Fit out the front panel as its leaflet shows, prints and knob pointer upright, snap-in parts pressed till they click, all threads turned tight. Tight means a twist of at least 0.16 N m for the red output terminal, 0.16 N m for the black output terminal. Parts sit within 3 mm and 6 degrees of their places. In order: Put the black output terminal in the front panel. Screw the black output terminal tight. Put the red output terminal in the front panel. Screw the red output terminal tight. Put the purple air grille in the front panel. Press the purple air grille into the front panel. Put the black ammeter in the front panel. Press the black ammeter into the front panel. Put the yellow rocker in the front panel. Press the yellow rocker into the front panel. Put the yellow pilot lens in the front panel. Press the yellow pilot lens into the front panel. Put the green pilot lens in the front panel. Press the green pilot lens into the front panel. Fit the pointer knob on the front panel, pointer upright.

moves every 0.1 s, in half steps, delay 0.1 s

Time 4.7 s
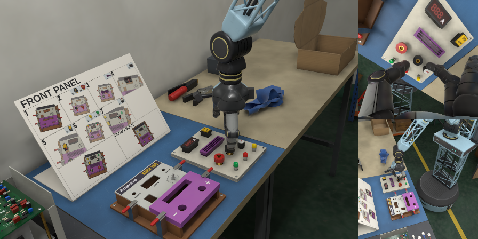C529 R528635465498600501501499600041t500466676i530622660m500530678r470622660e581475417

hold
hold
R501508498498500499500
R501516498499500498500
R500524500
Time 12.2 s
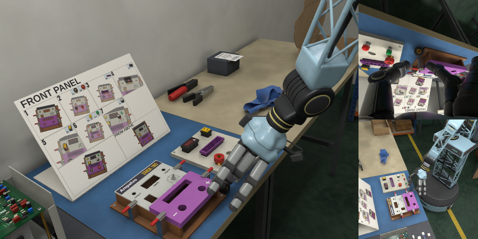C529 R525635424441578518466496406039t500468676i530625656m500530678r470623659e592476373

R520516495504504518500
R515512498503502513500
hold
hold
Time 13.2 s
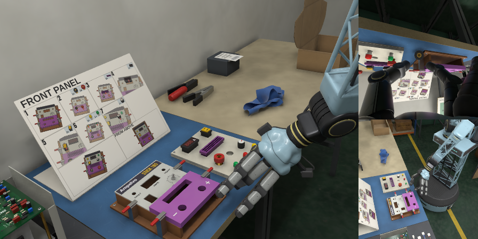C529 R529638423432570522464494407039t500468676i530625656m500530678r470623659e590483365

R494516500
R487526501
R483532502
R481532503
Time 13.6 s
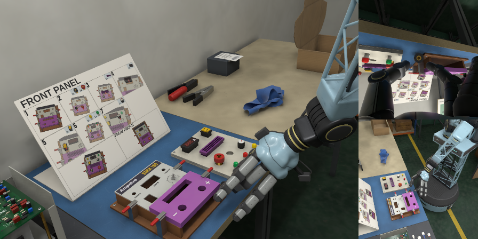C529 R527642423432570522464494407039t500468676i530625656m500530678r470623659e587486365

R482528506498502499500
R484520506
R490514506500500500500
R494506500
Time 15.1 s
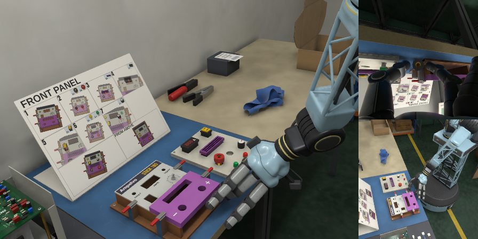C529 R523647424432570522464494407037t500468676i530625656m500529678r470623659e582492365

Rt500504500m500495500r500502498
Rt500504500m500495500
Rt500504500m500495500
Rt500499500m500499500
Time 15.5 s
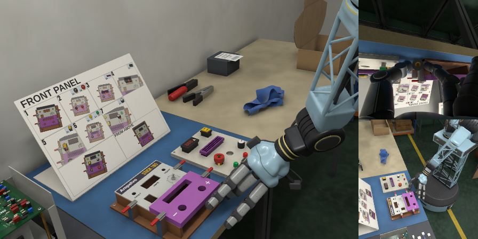C529 R523647424432570522464494407028t500473676i530625656m500524678r470622660e582492365

Rt500504499i500497502m500492497r500502498
Rt500510497i500493506m500484494r500498502
Rt500515495i500493506m500478491r500494505
R504496501t500510497i500492506m500487496r500491507
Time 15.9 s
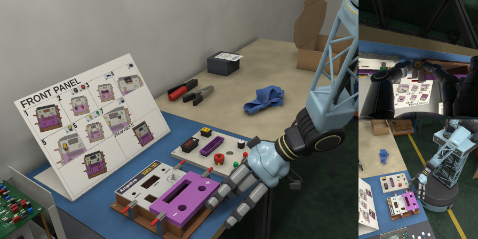C529 R523647424432570522464494407026t500473676i530622659m500522677r470621661e582492365

R509488498t500506498i500492506m500492498r500491507
R514476495i500492506r500493505
R516470494i500492505r500495504
R514462493502498499500i500492505
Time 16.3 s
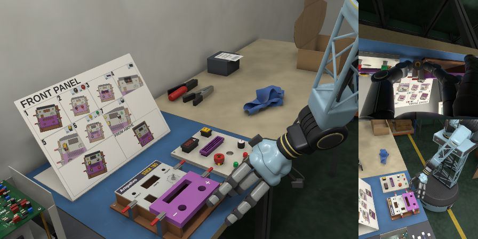C529 R525644423432570522464494407025t500474676i530612667m500522678r470611668e585488365

R510452492506496493500i500492505
R505446489516488488500t500507498i500492505m500489497
R503448488524480479500i500492505
R495456486531474475500t500508498i500493504m500487496
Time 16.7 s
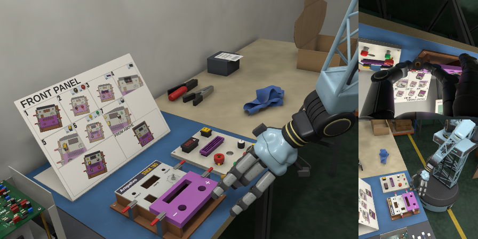C529 R527635421435573523469503405025t500474676i530603673m500522678r470606671e595478362

R489462485532472471500t500510497i500495502m500485495
R486472484532472471500t500511496m500483493
R480476482532472471500t500513496i500498501m500481493
R476482479531470469500t500514495i500498501m500479491
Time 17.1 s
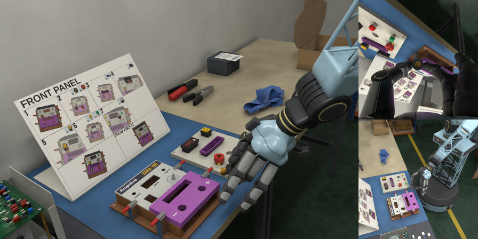C529 R525628418445579528491528404024t500474675i530596676m500522678r470606672e605474356

R473484478529468468500m500479492
R470488480527468468500
R467492477527468468500
R465494474525468467500
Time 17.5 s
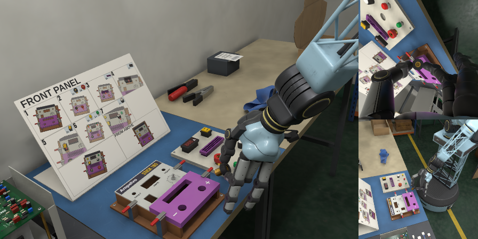C529 R520626415457584533520545413024t500474675i530595676m500521678r470606672e606474355

R465496474523468467500
R464496478521468468500
R467498477521468466500
R467498477519466466500e466506535
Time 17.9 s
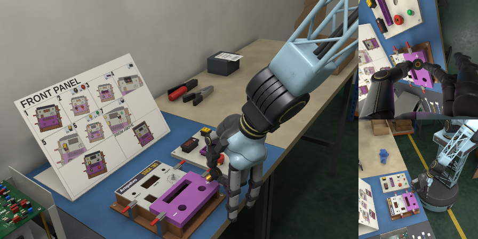C529 R513625410468586539550550429024t500474675i530595676m500521678r470606672e601474361

R467498477517466465500
R466498479515466465500
R465498476515466465500
R461498475513466464500
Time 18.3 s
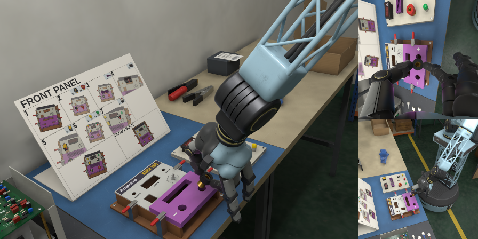C529 R506624406480588544576542451024t500474675i530595676m500521678r470606672e594476368

R460498473514466462500
R458500472512466462500
R454504469510466461500
R458506470507470465500
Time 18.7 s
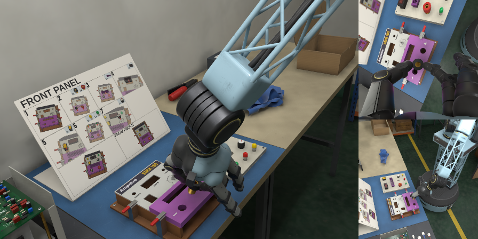C529 R498624400492587549594523475024t500474675i530595676m500521678r470606672e584483374

R467510477506474469500
R479514486504480476500
R489516493504486486500
R496512499502492494500
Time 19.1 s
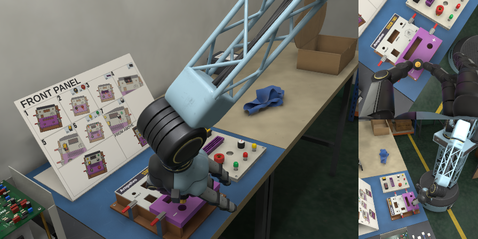C529 R492626396501585552600503492024t500474675i530595676m500521678r470606672e577492376

R498508499
Rt500509497m500486495r500501499
R500500500t500505498i500499500m500492497
hold
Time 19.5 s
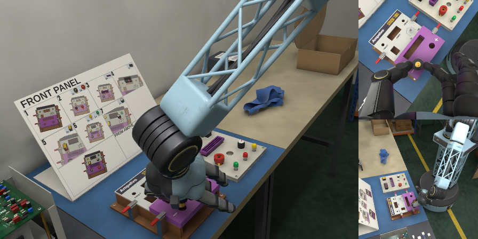C529 R492628396501585552600502494024t500474675i530595676m500522678r470605672e577493376

hold
Ri500501500r500505497
hold
hold
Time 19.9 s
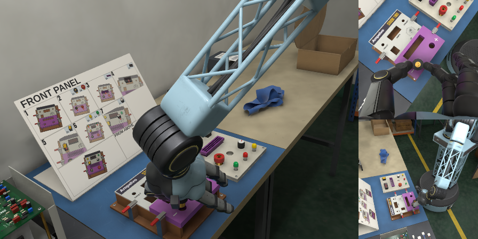C529 R492628396501585552600502494025t500474675i530594676m500522678r470603673e577493376

hold
R499502502
R499506502e500506494
R499510502
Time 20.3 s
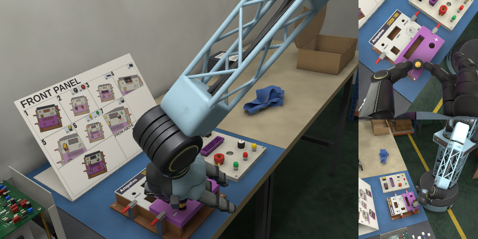C529 R492628396501585552600502494025t500474675i530595677m500522678r470607671e577493376

R500512500
R502512501
R502512501
R500498500t500507498m500489497
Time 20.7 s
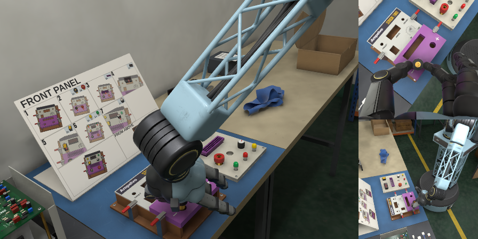C529 R492630396501585552600502494025t500474675i530595677m500522678r470607671e576494375

Rt500508498m500487496
Rt500507498
R502502501
hold
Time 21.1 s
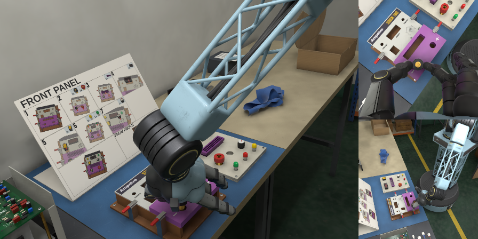C529 R492630396501585552600502494025t500474675i530595677m500522678r470607671e576494375

hold
R502498501t500505499i500499500m500491498
R502496501499500498500
R500494500497500495500m500491497
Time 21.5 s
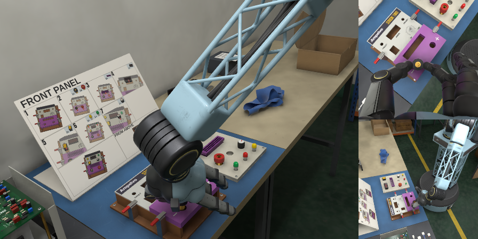C529 R492629396501585552600502494025t500474675i530594677m500522678r470607671e576494375

R499494502496500491500i500501500
R499496502
hold
R501498498498500499500
